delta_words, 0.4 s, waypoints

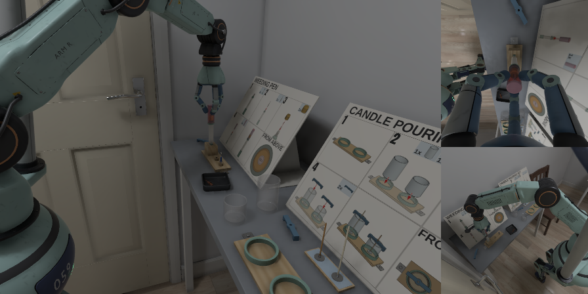R -29 238 927, 0 100 1, 98 1 -19, 18, tips 0 -17 145, 14 9 145, -15 8 145. Base. Camera 1230, 1 38 93, 100 -1 0

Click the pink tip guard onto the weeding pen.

R down 1 open 17t500491501i509505501m492505501
